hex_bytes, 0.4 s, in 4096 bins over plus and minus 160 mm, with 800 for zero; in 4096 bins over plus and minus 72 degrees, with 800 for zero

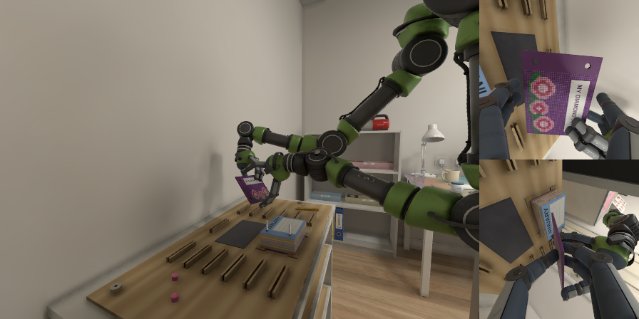R 56 169 806, 31 56 -77, 62 -73 -28, 0, tips 0 -7 144, 12 9 146, -12 9 146. L 45 182 738, -66 64 39, -46 -76 46, 117, tips 0 68 145, 12 -66 146, -12 -66 147. Base. Camera 357, 0 11 99, 100 3 0

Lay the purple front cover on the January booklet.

800800800800800800FFF80080080080080080080080080080180180680080080039480075A7FA8008A77FA8008817F3800800800
